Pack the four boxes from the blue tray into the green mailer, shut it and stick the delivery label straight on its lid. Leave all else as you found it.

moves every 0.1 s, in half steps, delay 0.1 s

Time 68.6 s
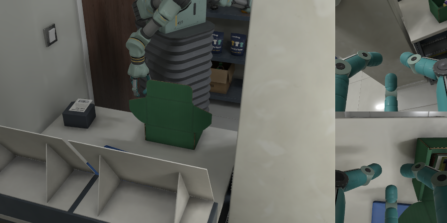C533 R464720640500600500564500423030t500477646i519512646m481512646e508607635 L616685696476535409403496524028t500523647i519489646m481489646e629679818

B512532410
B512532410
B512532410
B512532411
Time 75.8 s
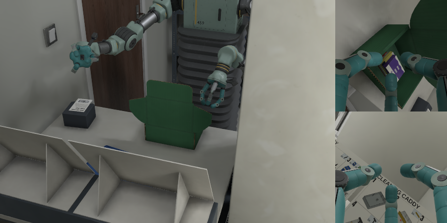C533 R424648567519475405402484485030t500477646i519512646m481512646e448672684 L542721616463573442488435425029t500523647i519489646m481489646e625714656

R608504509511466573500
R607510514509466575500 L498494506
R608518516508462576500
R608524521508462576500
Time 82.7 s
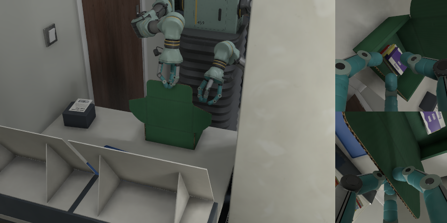C533 R500686592492597475597513520001t500492646i509505647m494502646e472650666 L540719618464577447479438424029t500523647i519489646m481489646e620711653

R498494503
hold
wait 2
R506498520485502505500
R511500538470502510500
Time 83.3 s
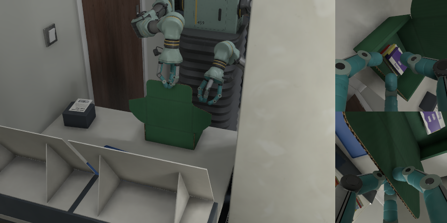C533 R500686592492597475597513520001t500492646i509505647m494502646e472650666 L540719618464577447479438424029t500523647i519489646m481489646e620712653

R515506555458500514500
R515512559454500513500
R514518556453500515500
R514524552454500513500
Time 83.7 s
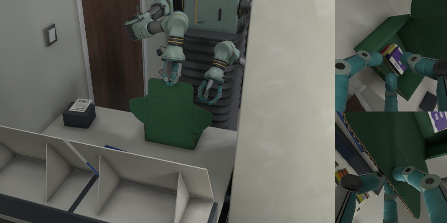C533 R502686598486590458596523516001t500492646i509505647m494502646e463655670 L540719618464577447479438424029t500523647i519489646m481489646e620711653

R515532547453500515500e472570529
R513538544454500513500e482578529
R510548540455500514500
R508556536455500514500
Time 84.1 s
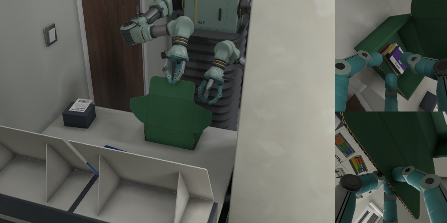C533 R504689605479574436594534509000t500492646i509505646m494501646e457664675 L540719619464577447479438425029t500523647i519489646m481489646e620711653

R507562530455500514500
R506566528454500513500
R505564522453502515500
R504566517453502515500
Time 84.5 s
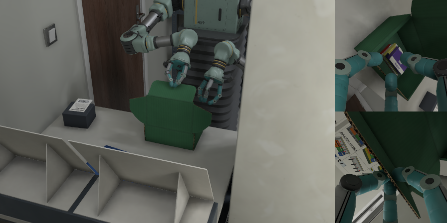C533 R505696610474553419591542499000t500492646i509505646m494502646e456678680 L540719618464577447479438424029t500523647i519489646m481489646e620712653

R501564510454500516500m514494492
R497566501454500516500
R495564492454500516500
R494560487457500515500
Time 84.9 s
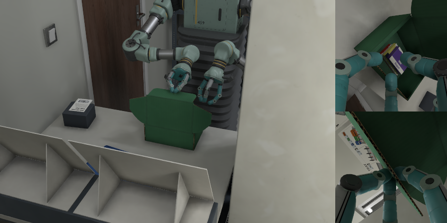C533 R506705611471528409587548487002t500492646i510506648m493501646e457688686 L540719619464577447479438424029t500523647i519489646m481489646e620712653

R495546490469500511500i482490489
hold
hold
hold
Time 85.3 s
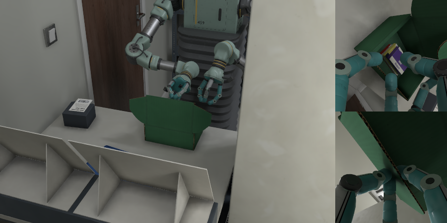C533 R505711609469506405584550476003t500492646i512507649m494501646e459693688 L540719618464577447479438424029t500523647i519489646m481489646e620712653

hold
R500494504518500495500m513495492e493482493
R499480509530500490500t500504497i487493491m507498495
R501464510541500488500t500493499i498499495m496505499
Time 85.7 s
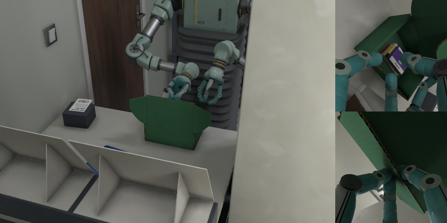C533 R505711609469506405584550476003t500492646i512507649m494501646e459693688 L540719619464577447479438424029t500523647i519489646m481489646e620712653

R501458510544500487500t500486501i507504497m488509501
R500452507545500488500t500485502i508505498m486511502
R501450503544500487500t500489501i509505500m487511502e496458476
R498450499544500487500t500496500i504502501m491509501
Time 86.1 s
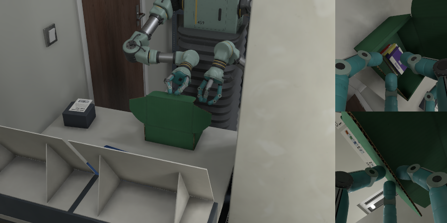C533 R506706611471529409587547487021t500480646i516509646m484507646e457689686 L540719618464577447479438424029t500523647i519489646m481489646e620711653

R499450494544500487500
R498450492544500487500i499500500m501500500
R496452491541500488500t500504499i495497498m508495498 L499492502499502497500
R499456497534500488500t500508497i490494495m513491495 L503476499500510493500
